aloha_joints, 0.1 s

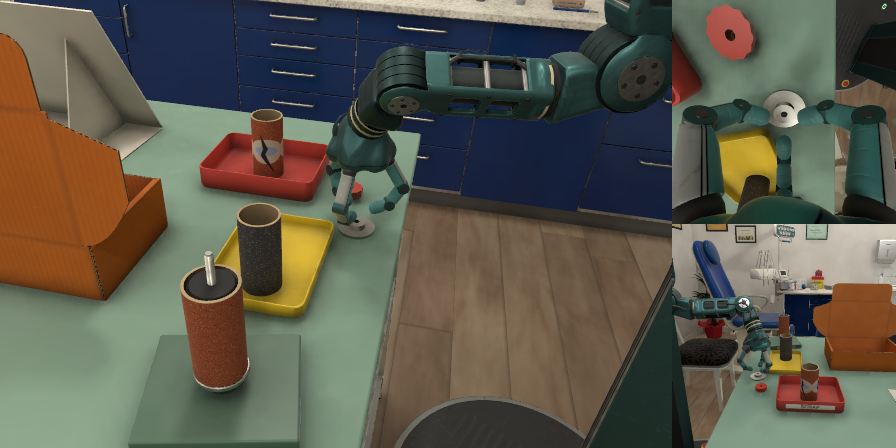R joints -38 -7 99 -35 -71 -118, 347 132 868, 0 -1 -100, -95 31 0, 35, tips 0 -26 135, 22 13 135, -22 13 135. Torso joints 834. Base. Camera -33 720 1320, 48 -67 -56, -80 -60 4
[-0.662, -0.130, 1.732, -0.605, -1.232, -2.068, 0.24, 0.000, -0.026, 0.135, 0.022, 0.013, 0.135, -0.022, 0.013, 0.135, 0.834, 0.000, 0.000, 0.000]

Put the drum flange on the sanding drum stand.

[-0.663, -0.125, 1.657, -0.622, -1.174, -2.023, 0.25, 0.000, -0.026, 0.136, 0.023, 0.014, 0.136, -0.023, 0.014, 0.136, 0.834, 0.000, 0.000, 0.000]
